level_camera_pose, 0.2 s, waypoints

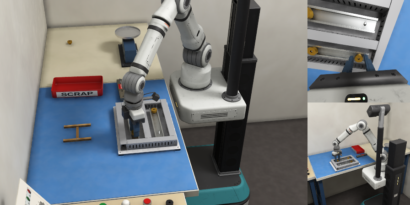R -71 1064 1332, 0 100 0, 38 0 -92, 33. Base. Camera 1959, 0 57 82, 100 0 0
R482766583500600500538500408033 B500500500

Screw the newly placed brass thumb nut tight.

R482766583500600500543500410033
